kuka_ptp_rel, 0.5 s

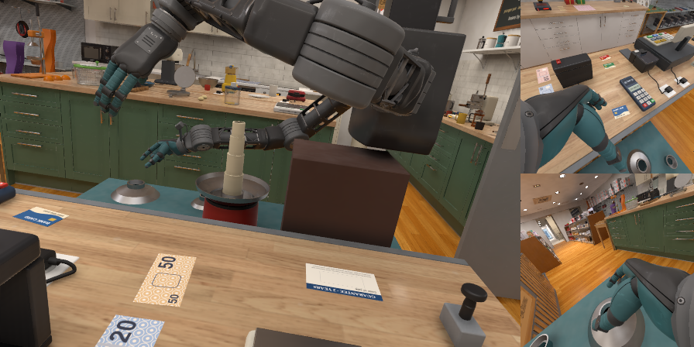R joints 37 16 -45 72 -13 -48 124, 741 -117 135, 62 49 -61, 62 -79 0, 45, tips 15 4 125, 15 86 126, 6 43 74, -10 40 66. L joints 102 70 -86 114 -110 91 -45, 561 343 436, 46 -40 -80, -20 -92 34, 96, tips 15 12 123, 21 -106 124, 4 -106 125, -13 -107 122. Torso joints 374. Base. Camera 207 965 523, 11 -94 -32, -98 -15 12

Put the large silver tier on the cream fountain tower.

R: PTP_REL {A1 2.14, A2 -5.99, A3 -0.09, A4 -15.70, A5 -8.29, A6 7.19, A7 8.02}
R: GRIP(47.2)
R: SET_thumb({thumb_x 0.0, thumb_y -3.2, thumb_z -0.9})
R: SET_index({index_x 0.0, index_y 5.2, index_z -0.8})
R: SET_middle({middle_x 0.0, middle_y 0.0, middle_z 1.2})
L: PTP_REL {A1 0.04, A2 -0.07, A3 0.03, A4 -0.03, A5 0.05, A6 0.05, A7 0.03}
